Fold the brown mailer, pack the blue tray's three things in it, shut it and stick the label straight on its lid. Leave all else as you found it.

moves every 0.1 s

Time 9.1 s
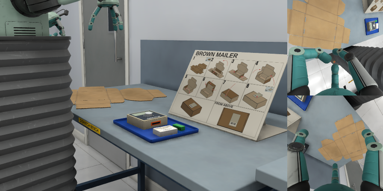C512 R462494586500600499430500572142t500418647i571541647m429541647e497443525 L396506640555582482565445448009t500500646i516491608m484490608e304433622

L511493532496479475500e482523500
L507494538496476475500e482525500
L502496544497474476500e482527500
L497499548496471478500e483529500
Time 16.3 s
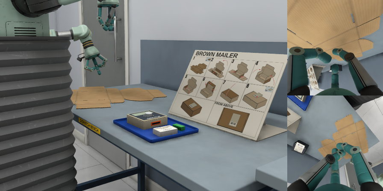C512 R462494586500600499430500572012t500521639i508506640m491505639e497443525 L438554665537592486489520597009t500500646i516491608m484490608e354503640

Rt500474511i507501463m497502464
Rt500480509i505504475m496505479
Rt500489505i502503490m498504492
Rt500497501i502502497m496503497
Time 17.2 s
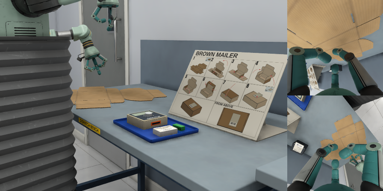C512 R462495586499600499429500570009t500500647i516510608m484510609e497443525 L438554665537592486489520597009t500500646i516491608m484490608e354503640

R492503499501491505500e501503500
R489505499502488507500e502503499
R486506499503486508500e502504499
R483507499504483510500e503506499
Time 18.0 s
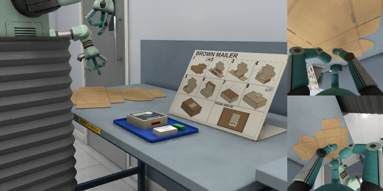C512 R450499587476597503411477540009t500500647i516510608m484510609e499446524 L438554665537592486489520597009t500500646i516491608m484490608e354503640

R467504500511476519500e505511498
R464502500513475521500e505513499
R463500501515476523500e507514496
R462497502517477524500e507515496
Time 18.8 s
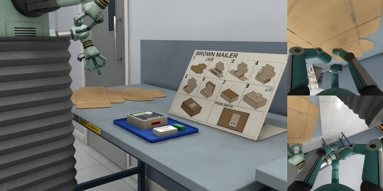C512 R425497590430570513429432480009t500500647i516510608m484510609e502453522 L438554665537592486489520597009t500500646i516491608m484490608e354503640

R471480514528494525500e507519495 Le506504498
R477479518528499524500e507521495
R483482523527504522500e507523495
R489487527525510520500e505526498
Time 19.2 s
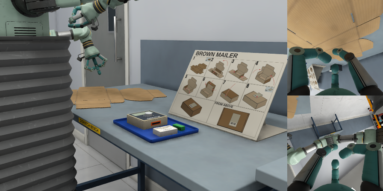C512 R417490597414543529448426457009t500500647i516510608m484510609e505459520 L438554665537592486489520597009t500500646i516491608m484490608e354504640

R494495532521515518500e503528501
R498504536516520516500e502534503
R501514538511523514500e499539507
R505523538506525512500e496541510
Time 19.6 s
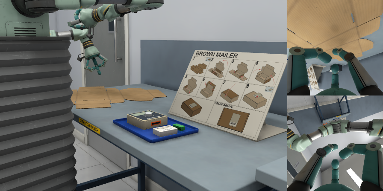C512 R416491610417521552452425454010t500500647i516510608m484510609e505468521 L438554665537592486489520597009t500500646i516491608m484490608e354505640

R508530537502527510500
R511536535499528507500
R515540532497529505500e491535511
R519542529495530502500e491531510
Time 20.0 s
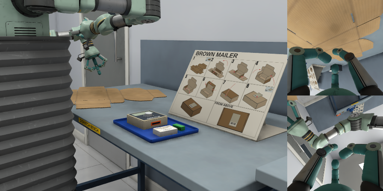C512 R421503622435516574447421470010t500500647i516510608m484510609e503479524 L438554665537592486489520597009t500500646i516491608m484490608e354504640

R522546524493530499500e490529510
R524548518490529496500e489524511
R525552512488528494500e489523510
R526554505486526491500e489523509
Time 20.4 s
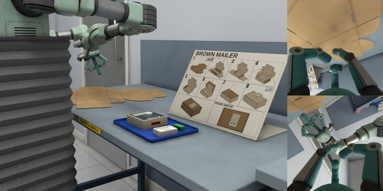C512 R429519629462526589439421497010t500500647i516510608m484510609e500487527 L438554665537592486489520597009t500500646i516491608m484490608e354504640

R527556499485525489500e489520509
R529556492484524487500e489518509
R531555486483523486500e490515508
R534553480481522485500e491513507
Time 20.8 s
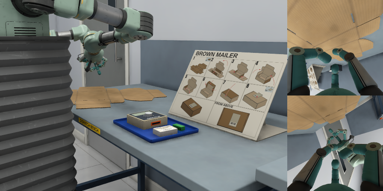C512 R439538627490545589432432527010t500500647i516510608m484510609e497494530 L438554665537592486489520597009t500500646i516491608m484490608e354504640

R537549475480521484500e492511506
R539545471479520484500e494509504
R539539469478520486500e494506505
R535532469478520490500e494504506
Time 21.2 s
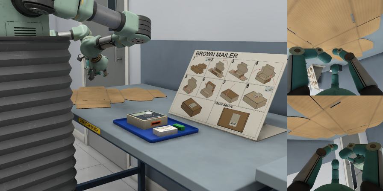C512 R452553618517564575431453555009t500500647i516510608m484510609e495497531 L438554665537592486489520597009t500500646i516491608m484490608e354504640

R527523472479519494500e493502508
R517514476481518499500e492500510
R508506481483517504500e492498511
R500500485485517507500e492497511
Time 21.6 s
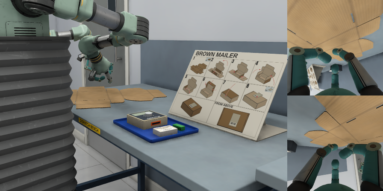C512 R458558611530577556444467576009t500500647i516510608m484510609e493498533 L438554665537592486489520597009t500500646i516491608m484490608e354505640

R495497488487516510500e492497511
R490494490489514511500e491497511
R489493491490513510500e492497510
R487492491491511510500e493497509
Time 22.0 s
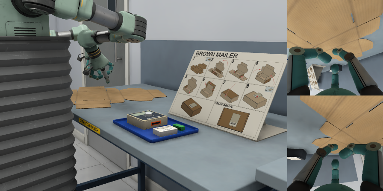C512 R455557607528587541460472587009t500500647i516510608m484510609e491497536 L438554665537592486489520597009t500500646i516491608m484490608e354504640

R487493491492510509500e493498508
R488493492492509509500e494498507
R489493492493507508500e494497507
R489493493494506507500e495498506
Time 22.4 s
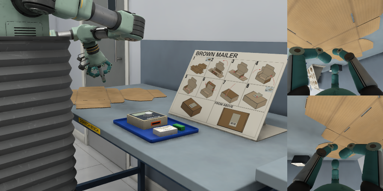C512 R451556605523592531471476593009t500500647i516510608m484510609e489495538 L438554665537592486489520597009t500500646i516491608m484490608e354504640

R490493494495505505500e495500505
R492494495496504504500
R494495496497503503500
R496496496498502503500
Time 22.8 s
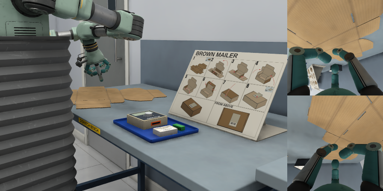C512 R449554604520594526476479595009t500500647i516510608m484510609e488495540 L438554665537592486489520597009t500500646i516491608m484490608e354504640

hold
hold
hold
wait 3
R499498497
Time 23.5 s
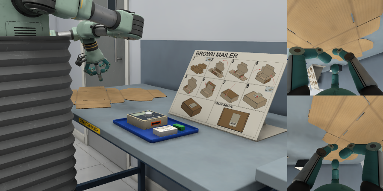C512 R448554603519595525477479595009t500500647i516510608m484510609e488494540 L438554665537592486489520597009t500500646i516491608m484490608e354504640

hold
hold
R500498498
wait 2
R499519506 L502514486
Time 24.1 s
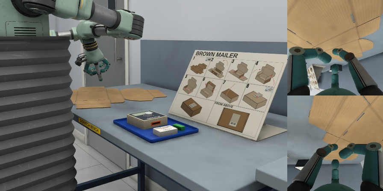C512 R448554603519595525477479595009t500500647i516510608m484510609e488494540 L438554665537592486489520597009t500500646i516491608m484490608e354504640

R498540514499500499500 L505529474
R497557516 L507543464500501500500
R498559513 L507546465
R499554507 L505548473
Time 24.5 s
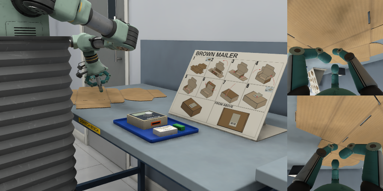C512 R448571608520595524477481596009t500500647i516510608m484510609e482505541 L440567655537592485489520597009t500500646i516491608m484490608e353511637

R499545502501500500500 L503546482
R500534499 L502540490
R500524497 L500532495501500500500
R500516496 L500523498
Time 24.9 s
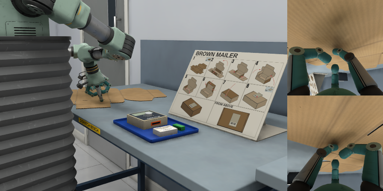C512 R448581609520595524477480595011t500503645i516510608m484510609e479513539 L441580652537592485490520598009t500500646i516491608m484490608e354518633

R500513495 L499516500
Rt500496502 L499512502
Rt500493504 L499513501
R499508499t500492505 L499513500t500504503
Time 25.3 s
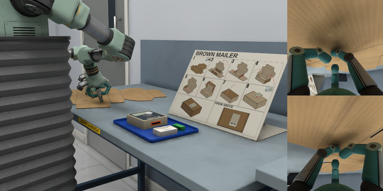C512 R448582608520595525477479595014t500508641i516510608m484510609e479514538 L441582654538592486490519598013t500494642i516491608m484490608e355520632

Rt500490506
Rt500488507 Lt500508506
Rt500487508 Lt500510507
Rt500486509 Lt500511507
Rt500485509 Lt500512508
Rt500484510 L499509495t500514509
R502507496498499501500t500483510 L500509492500500502500t500515509
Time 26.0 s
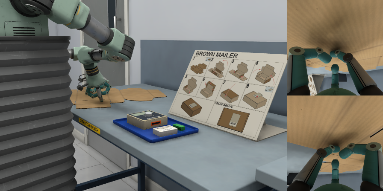C512 R448582608520594526477479595014t500506642i516510608m484510609e479515538 L441582654538591486489519598014t500492641i516491608m484490608e356520632

R506507492498498501500t500482511 L502509488500498502500t500516510
R513508485498496500500t500482510 L505509481500496502500t500518510
R521507477499494500500t500480511 L509510472500494501500t500519511
R530507469499492500500 L514511463500492501500t500520511
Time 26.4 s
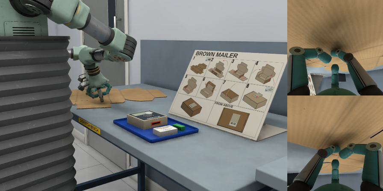C512 R450582606519595526473479594015t500508642i516510608m484510609e482515535 L442581651538592488485519597012t500495643i516491608m484490608e355521632

R537507465498490500500t500477512 L516512458500491502500t500521511
R540507463498489499500t500476512 L517513455500489502500
R541507462498488499500t500475513 L518514453499489502500t500521509
R541507462498488499500t500474513 L517515452499488502500
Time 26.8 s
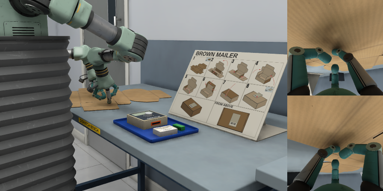C512 R460582596515595529463478590014t500508642i516510608m484510609e493514523 L448580640540591493474519595010t500499646i516491608m484490608e356523630

R540507463498488499500t500473513 L517516451499489502500t500520508
R538508465498489499500t500468513 L515517454499490502500
R534508469498491499500t500467513 L513518458498491502500t500516507
R527508475498493500500t500466513 L510518465498493502500
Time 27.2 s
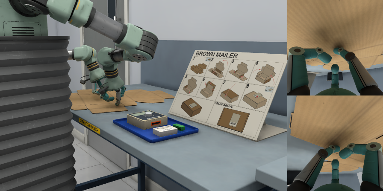C512 R470582587512594531453478585014t500507643i516510608m484510609e501512510 L452580630541591498464518592011t500503648i516491608m484490608e359526628

R521508481497495500500t500466513 L507519472498495502500t500513506
R512509489497498499500t500469512 L502519482498498503500
R506509495t500468512 L499519490498501503500t500512506
R503510497498501499500t500468512 Lt500511506
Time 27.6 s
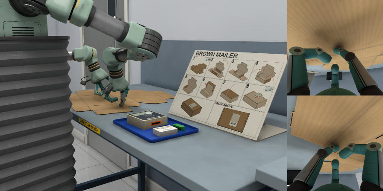C512 R474582583510595531448478583013t500505644i516510608m484510609e504510505 L455580625541591500459518589011t500503648i516491608m484490608e361527627

Rt500467512 Lt500511506
R503510497t500466512 Lt500511506
Rt500465512
hold
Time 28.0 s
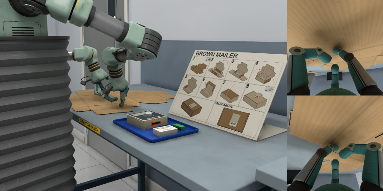C512 R474581583510594531448478583011t500502645i516510608m484510609e503510506 L455580626541591500460518590009t500501647i516491608m484490608e361527627

hold
R503508497t500466511
R502505498
R501502500t500467511 Lt500513506
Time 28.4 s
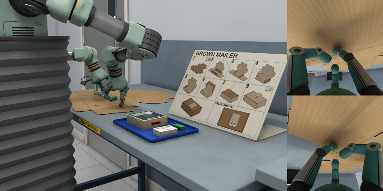C512 R473581584510594531448478583011t500498647i516510608m484510609e503510506 L455580626541591500460519590009t500500647i516491608m484490608e361527627

R500500500
R500498501498501499500t500472509 Lt500513506
R500495501
R501486500t500476507
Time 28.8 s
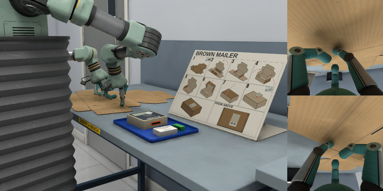C512 R473578585511595530449480583019t500485652i516510608m484510609e503509509 L455580626541591500460518590009t500500647i516491608m484490608e361527627

R506477501t500481505 Lt500512505
R525479505498503498500t500489503
R545485511497505497500t500511498
R562494515496506496500t500521494
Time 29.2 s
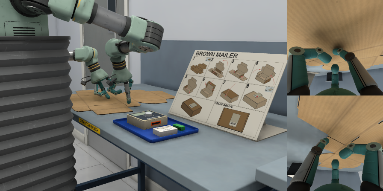C512 R482573587514595527451483586025t500476656i516510608m484510609e505504510 L455580626541591500460518590009t500501646i516491608m484490608e361527627

R569499517496507495500t500522493 Lt500511506
R572501518496507495500t500516494 L498516490
R572502518496507494500t500512495 Lt500510506
R573502518496507494500
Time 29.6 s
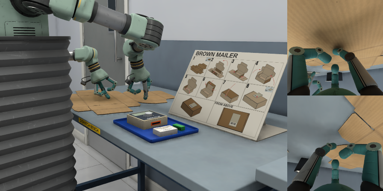C512 R504574593521595521457490590011t500497648i516510608m484510609e505501512 L455580626541591500460518590009t500500646i516491608m484490608e361527627

R569502516497507494500
R550502511498505496500
R529501505
hold
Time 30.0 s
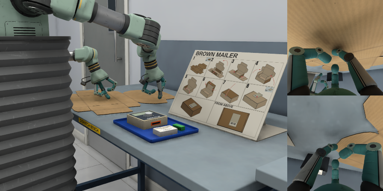C512 R520575597526595517461494592009t500500647i516510608m484510609e502501518 L455581625541591499460519590010t500498645i516491608m484490608e360527627

hold
Lt500513507
Lt500514507
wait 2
R500500500 Lt500514507
hold
Lt500515507
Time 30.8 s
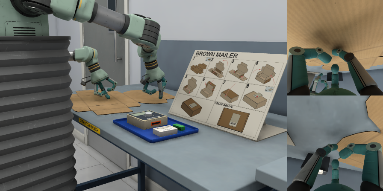C512 R520575597526595518461494592009t500500647i516510608m484510609e502501518 L455581625541591499460519590010t500498645i516491608m484490608e360527627

R500500500
Lt500515508
Lt500514508
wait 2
R500507499 L497518493t500515508
R500514499 L497521494
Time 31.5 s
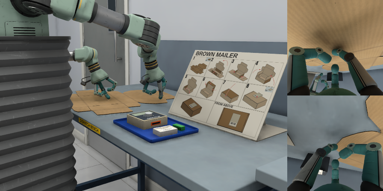C512 R520575597526595518461494592009t500500647i516510608m484510609e502501519 L455581625541591499460519590010t500498645i516491608m484490608e360527627

R499520498 L497522494
R499521498 Lt500517509
R500516498
Lt500520510
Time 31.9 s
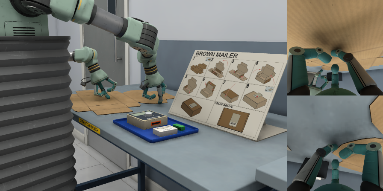C512 R520581597526595517461494592010t500501646i516510608m484510609e500505519 L455581626541591499460519590012t500495643i516491608m484490608e360527627

Lt500521511
R500503499 Lt500522511
Rt500498501 Lt500523511
Lt500524511
Rt500497502 Lt500525511
R499501501 Lt500526512
R499499503
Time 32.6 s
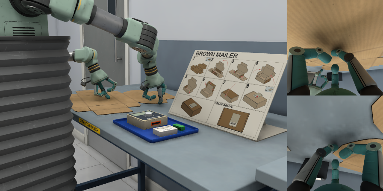C512 R520581597527595518461494592010t500501646i516510608m484510609e500505519 L455581626541591499460520590011t500496643i516491608m484490608e360527627

R497499506t500497502 Lt500526512
R496499509t500497502 Lt500527512
R496500511
R496500510t500498501 Lt500528512
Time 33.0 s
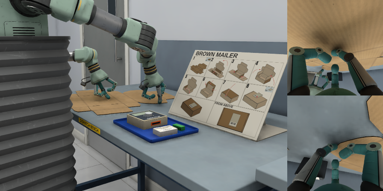C512 R519581599526595518461494592010t500499648i516510608m484510609e498505522 L455581626541591498460520590011t500496644i516491608m484490608e360527627

R497501507t500499500
Lt500529512
Rt500501499
Rt500502499 Lt500529512
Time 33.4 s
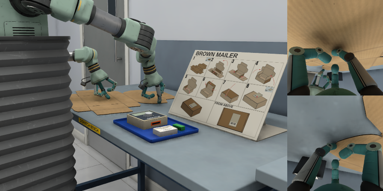C512 R518581601527595517462494592011t500497648i516510608m484510609e497505523 L455581625542591498460520590010t500498644i516491608m484490608e360527627

Rt500503499
Lt500529512
Rt500504498
R499500502t500504498
R498499503t500505498
R498498504t500505498 Lt500530512
R498497505t500506497
R498497505t500507496
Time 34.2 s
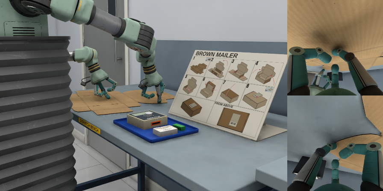C512 R518581601527595517462494592012t500496649i516510608m484510609e497505524 L455581625541591498460520590010t500498644i516491608m484490608e360527627

R498495505t500508495
R498493505t500509495 Lt500530513
R498491505t500510494
R497489505t500511494
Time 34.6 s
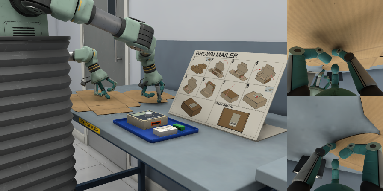C512 R518579601527595517462495592012t500495649i516510608m484510609e497504524 L455581625541591499460520590010t500498645i516491608m484490608e360527627

R497488506t500512493 Lt500531512
R497486507t500513493 Lt500532511
R496484508t500514492 Lt500532511
R495481510t500515491 Lt500532511
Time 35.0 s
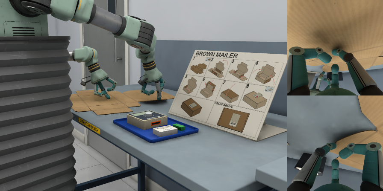C512 R518576602527595517462495592012t500496649i516510608m484510609e498502525 L455581625541591498460520590010t500498645i516491608m484490608e360527627

R494479513t500515491
R493479516t500516491
R492481517t500515491
R493488514t500514491
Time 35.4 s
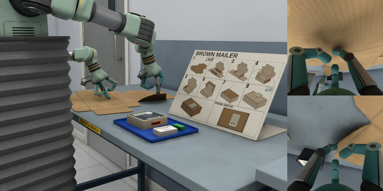C512 R517569604527595517462495592010t500501646i516510608m484510609e498499527 L455581625541591499460519590009t500499645i516491608m484490608e361527627

R494494511t500512492 Lt500530511
hold
Rt500504498
Rt500503499
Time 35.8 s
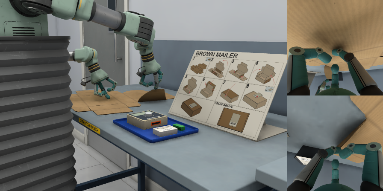C512 R516567607527595517462494592017t500511639i516510608m484510609e497498528 L455581625541591498460520590010t500498645i516491608m484490608e360527627

Rt500501500
R499502499t500500501
R503501490503499504500t500498502
R508501479507497508500t500496503
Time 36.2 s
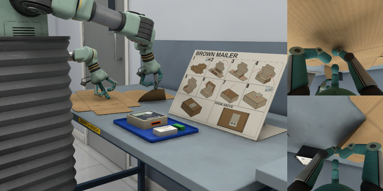C512 R516567607526595518461493592017t500511640i516510608m484510609e498498527 L455581625542591498460520590010t500498645i516491608m484490608e360527627

R512512470511496512500t500491506 L497518492
R514524468514495514500t500490505 L498514491
R511536475515495514500 L498511490
R508538485515496513500 L498509491
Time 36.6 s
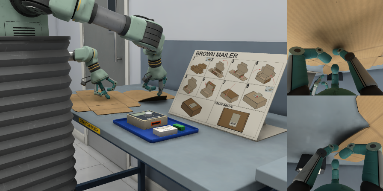C512 R519573598512594531459476588010t500501646i516510608m484510609e504504511 L455580624541591498460520590010t500502646i516491608m484490608e361527627

R504529493511497509500t500499501 Lt500527510
L497512495t500524508
R500506499503499502500 Lt500523508
Lt500522508
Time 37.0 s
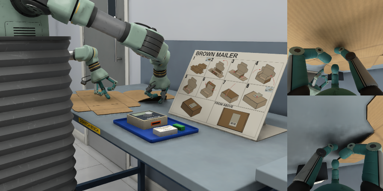C512 R520581597503591541459464584009t500500647i516510608m484510609e504510506 L455579623541591498460519590013t500506649i516491608m484490608e361527627

Lt500521507
Lt500520507
Lt500519507
L497510497t500517507
L498506497t500516506
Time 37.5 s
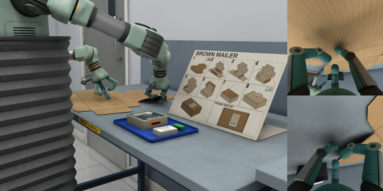C512 R520581597503591541459464584009t500500647i516510608m484510609e504510506 L455579623541591499460519590012t500505649i516491608m484490608e361527627

L499502497t500515506
L499498498
L497488499499500500500t500513505
L490480503499499498500t500511504
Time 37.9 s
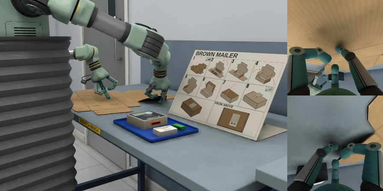C512 R520581597503591541459464584009t500500647i516510608m484510609e504510505 L455578622540592498461519590016t500511652i516491608m484490608e362526627

R499498499 L472479512498499493500t500507502
L453484520497498488500t500491497
L437492526496498484500t500485494
L432497528496498482500t500485494
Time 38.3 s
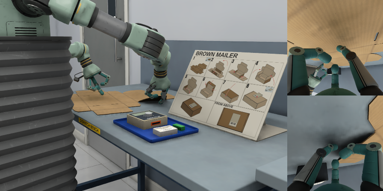C512 R520581597503591541459464584009t500500647i516510608m484510609e504510505 L444573628549587496461526588015t500510652i516491608m484490608e345524630

L438505526497498483500t500490495
L449514521498498486500
L467521514499499491500
L482523508499499495500e483508489
